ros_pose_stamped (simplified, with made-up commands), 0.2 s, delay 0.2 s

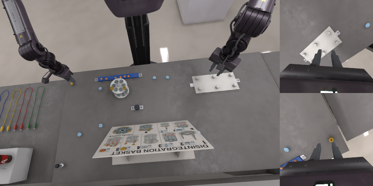R 264 -472 62, 0 1 -100, -50 -87 0, 33. L 420 336 157, 0 0 -100, -77 -64 0, 30. Base. Camera 746 -42 790, -40 -2 -92, 14 99 -9
right_pose: {position: {x: 0.2644, y: -0.4718, z: 0.0618}, orientation: {x: -0.966, y: 0.257, z: 0.003, w: 0.003}}
right_gripper: {position: 0.0334}
left_pose: {position: {x: 0.4202, y: 0.3361, z: 0.1572}, orientation: {x: -0.904, y: 0.427, z: -0.001, w: 0.001}}
left_gripper: {position: 0.0299}
base: {forward: 0.0000, left: 0.0000, turn_left: 0.000}

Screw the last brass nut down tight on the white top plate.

right_pose: {position: {x: 0.2569, y: -0.4916, z: 0.0569}, orientation: {x: -0.982, y: 0.188, z: 0.003, w: 0.002}}
left_pose: {position: {x: 0.4204, y: 0.3359, z: 0.1571}, orientation: {x: -0.904, y: 0.427, z: -0.001, w: 0.001}}
base: {forward: 0.0001, left: -0.0001, turn_left: 0.000}
